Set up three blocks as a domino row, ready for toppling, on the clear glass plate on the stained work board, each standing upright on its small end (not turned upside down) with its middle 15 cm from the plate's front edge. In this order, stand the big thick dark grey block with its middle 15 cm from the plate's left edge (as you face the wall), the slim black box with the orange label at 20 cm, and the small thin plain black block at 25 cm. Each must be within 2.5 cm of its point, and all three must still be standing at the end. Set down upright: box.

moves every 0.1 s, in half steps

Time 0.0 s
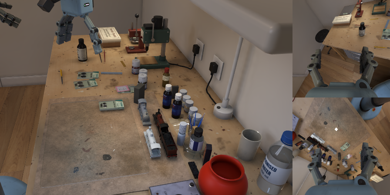C533 R457574423499600500415499553104e468496347 L355593554560550562553534422104e275560452

R500500500500500500460
R502502506502496498460
R507508514508490494460
R511516524514482491465
R515520531515476487500
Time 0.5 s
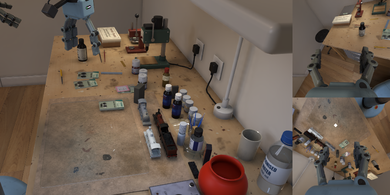C533 R459576427503600507411500545064e465502345 L355593554560550562552534422104e275560452

R518522539517472483500
R520526543517472481500
R522528547517474479500
R524530549515474475500
R526532551513474471500
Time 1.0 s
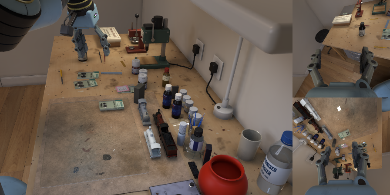C533 R465583439518596524403512522062e448528345 L355593554560550562552534422104e275560452

R526534553509476472500
R526534557503476470500
R528534557497478468500
R528534553491478470500
R526532549485478473500
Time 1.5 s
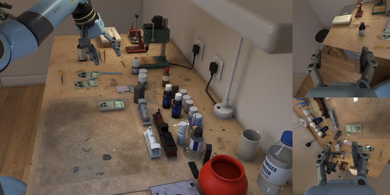C533 R472593453536589528407537501062e425553362 L355593554560550562553534422104e275560452

R524530547481478475500
R520528543477478479500
R518526539473480481500
R517524535471480483500
R517520531471478485500
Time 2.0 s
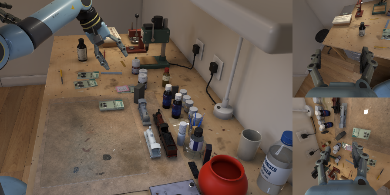C533 R477600464546587516417549473062e412561385 L355593554560550562553534422104e275560452

R517520529471478487500
R515518527470480489500
R515518525470480491500
R513516523470480493500
R513516523470480493500
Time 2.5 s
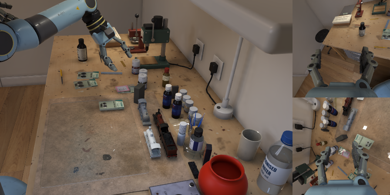C533 R481605471552585501429544444062e410562401 L355593554560550562553534422104e275560452

R511514522470480495500
R511514522468480495500
R511512520468478497500
R511512520468478499500
R509512518470480499500
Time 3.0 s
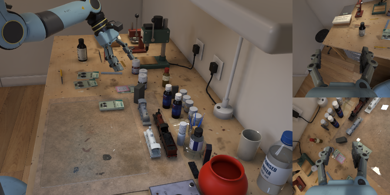C533 R484609476555583488442527423062e411559415 L355593554560550562553534422104e275560452

R509512518470480499500
R509510516470482501500
R509510516470482501500
R507508514474484501500
R504506510482488501500
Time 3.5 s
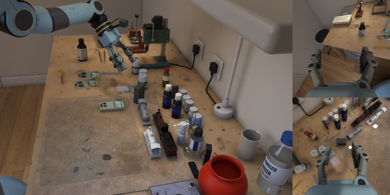C533 R487612480558578476457504410062e414555426 L355593554560550562553534422104e275560452

R502502504490494500500
hold
hold
R500502500
R500512500e500512500 L500510500e500512500
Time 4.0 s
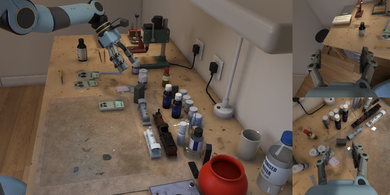C533 R487613481558577474459500409062e414554428 L355593554560550562552534422104e275560452

R500528500e500530500 L500528500e500528500
R498540498e498542498 L500542498e500542500
R500542500e498544498 L500542500e500544500
R500532500e498538500 L500532500e498538500
R500516500e500522500 L500516500e498520500
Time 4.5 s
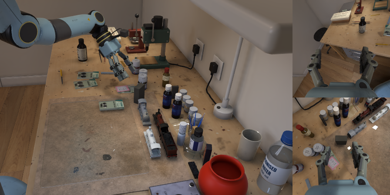C533 R487622481558577474459500409062e414563428 L355603554560550562553534422104e275570452

hold
hold
hold
hold
R516518495500502500500
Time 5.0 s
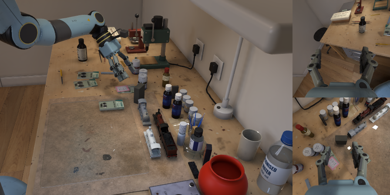C533 R487623481558577474459500409062e414564428 L355603554560550562552534422104e275570452

R532536491500506500500
R543548484500506500500
R543548484500506500500
R535542485
R526532489
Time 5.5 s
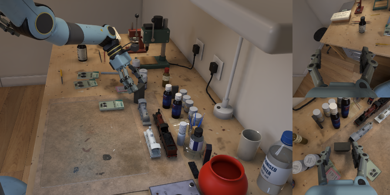C533 R497635477557576470454500411062e424559433 L355603554560550562552534422104e275570452

R520526489
R518522489
R512514494
hold
hold
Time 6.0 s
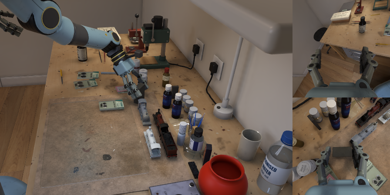C533 R500639475557577471455500411062e429556435 L355603554560550562552534422104e275570452

R498498500500500500460
R500500500500500500460
R500500500500500500460
R500498502500500500460
R500498500500500500490
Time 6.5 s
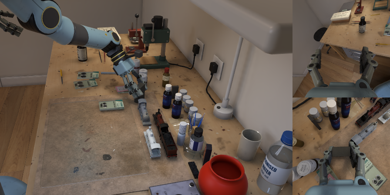C533 R500639475557577471455500411044e429556435 L355603554560550562552534422104e275570452

R500498500500500500490
R500500498500500500490
R498498498500500500490
R496496496
R496480498
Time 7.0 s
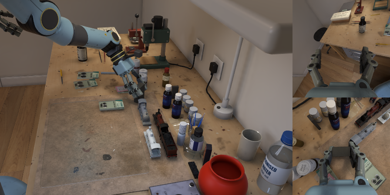C533 R500638475557577471455499411043e428556434 L355603554560550562552534422104e275570452

R494460500
R488442502
R484434505
R486444507
R490460506
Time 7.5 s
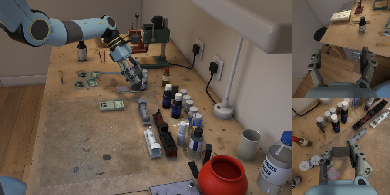C533 R497624476557577471455500411043e423562428 L355603554560550562553534422104e275570452

R494480502
R498492500
hold
hold
R500494500 L500494500
R500480500e500482500 L498480500e500482500
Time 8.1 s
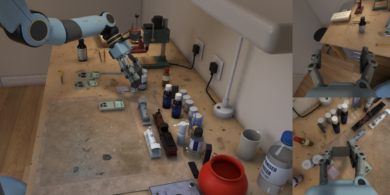C533 R496622476557577471455500411043e422562427 L355602554560550562552534422104e275570452

R500464500e500464500 L498464500e500464500
R500454500e500454502 L500456498e500456500
R498460500e500458500 L500462498e502458498
R500472500e500468500 L500472500e500468500
R500488500e500484500 Le500484500
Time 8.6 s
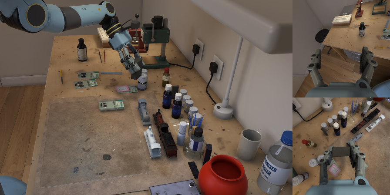C533 R496613476557577471455500411043e422552428 L355593554560550562552534422104e275561452

hold
hold
hold
hold
R487504487500510498500
R475510471500520498500
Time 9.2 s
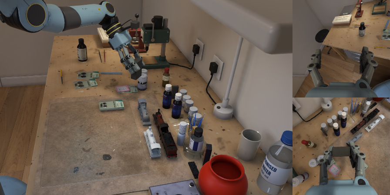C533 R496613475557576469452500412043e422552428 L355593554560550562552534422104e275560452

R462516454500528500500
R454520446500534500500
R450524442500538500500
R449524440500540500500
R450524442500540500500
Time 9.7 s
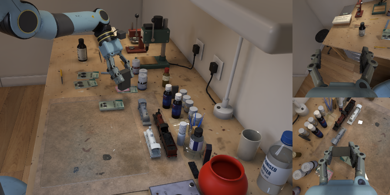C533 R484619462545577454428500431043e417555423 L355593554560550562552534422104e275560452

R448524442500540500500
R448524442500540500500
R449522440500540500500
R450522442500538500500
R450524442500538500500
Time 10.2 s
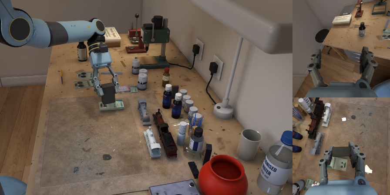C533 R470625446526577441408501460043e414558416 L355593554560550562552534422104e275560452

R450532444500534500500
R454538448500528500500
R464542459500516502500
R477542475
R490532488500500500500
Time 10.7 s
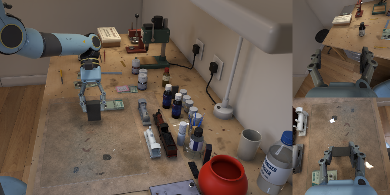C533 R460635434513577437402500480043e412560409 L355593554560550562552534422104e275560452

R496522496
R500512502
hold
hold
hold
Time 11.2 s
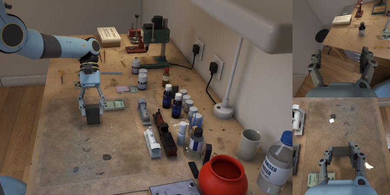C533 R459637434513576436402500479043e413560410 L355593554560550562552534422104e275560452

R500508500502500498515
hold
hold
hold
hold
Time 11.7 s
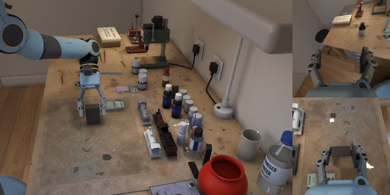C533 R459639434514576437402500479059e413560410 L355593554560550562553534422104e275560452

R500498500
R498486506
R497466516
R499446522500498502500
R507430522502496502500
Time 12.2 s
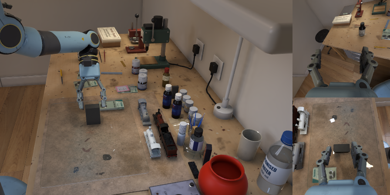C533 R459632437514577437402500479059e411560410 L355593554560550562552534422104e275560452

R528432505504488504500
R559448478506478508500
R582460457508470512500
R592464450508468512500
R590466452510466512500
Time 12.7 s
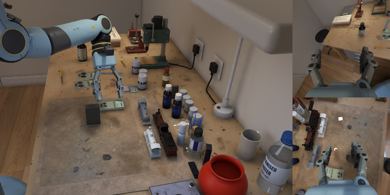C533 R477618430521583448410495457059e419560397 L355593554560550562552534422104e275560452

R588466452510468512500
R588466452510468510477
R588466452510468510500
R588466452510468512500
R588464454510468512500
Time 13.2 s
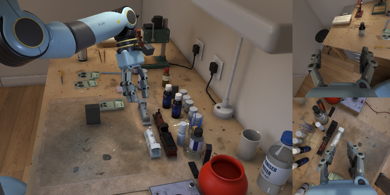C533 R499610419525589462426493434036e439551376 L355593554560550562552534422104e275560452

R588464452510468512500
R586464452510468510500
R586466452510468510500
R586466454512468511500
R586464454512468511500
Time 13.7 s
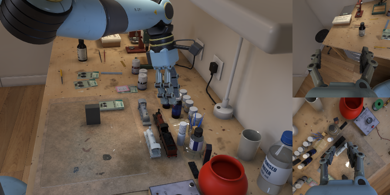C533 R524600405524595480452494413035e457531360 L355593554560550562552534422104e275560452

R586464454510466512500
R582464455510468510500
R578466457510470510500
R566472461508474508500
R549480472506480506500
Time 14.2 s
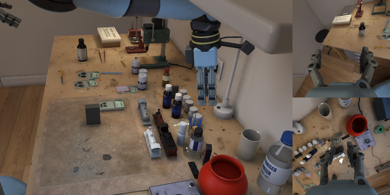C533 R543592395518598494475499403035e466517359 L355593554560550562552534422104e275560452

R529488485504488504500
hold
hold
R498500500
hold
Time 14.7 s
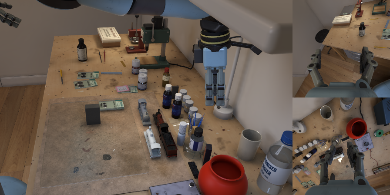C533 R547591393517598497481500402035e468516361 L355593554560550562552534422104e275560452

R500502500 L500502500
R500512500e500514498 L500514500e500514500
R500528500e500528498 L498528500e498530500
R500542500e500542498 L498542498e498542500
R500552500e498548502 L500550498e502544498
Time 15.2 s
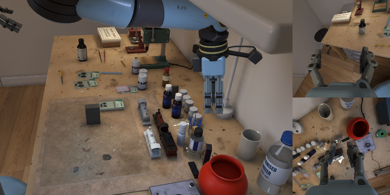C533 R547596393517598497480500402035e468522361 L355598554560550562552534422104e275566452

R500554500e498550504 L500554500e504544498
R500546500e500544502 L500548500e502542500
R500540500e500540498 L500542500e500542500
R498542500e500542498 L498542500e500542500
R498540498e500540498 L498540500e498542500
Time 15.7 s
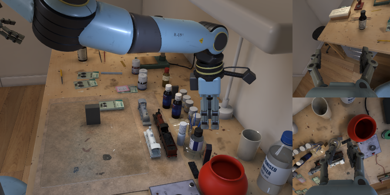C533 R547611393517598497480500402035e467534362 L355613554560550562552534422104e276577452

R500540500e500540498 L500538500e500542500
R500540500e500542498 L500540500e500542500
R500542500e500542498 L500542500e500542500
R500532500e502534494 L500534500e498542502
R500518500e504522492 L500518500e496532502
